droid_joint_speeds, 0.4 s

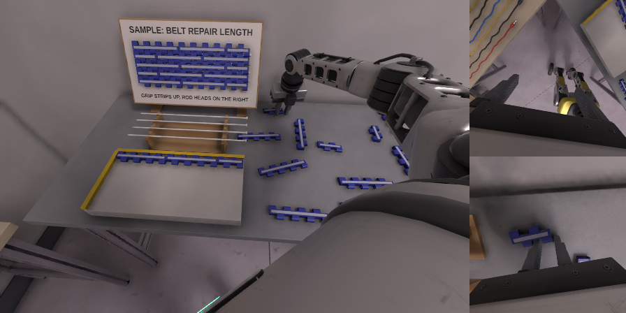R joints 62 56 -72 54 77 -67 23, 523 -511 15, 15 -7 -99, -43 -90 0, 26. L joints -4 112 42 123 -50 105 -132, 270 300 371, 0 0 -100, 0 -100 0, 110. Torso joints 467. Base. Head -32 51. Camera 105 -40 484, 54 -33 -78, -53 -85 0

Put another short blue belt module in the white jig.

[0.00, 0.00, 0.00, 0.00, 0.00, 0.00, 0.00, 1.00, 0.00, 0.00, 0.00, 0.00, 0.00, 0.00, 0.00, 0.00, 0.000, 0.000, 0.000, 0.000, 0.00, 0.00]
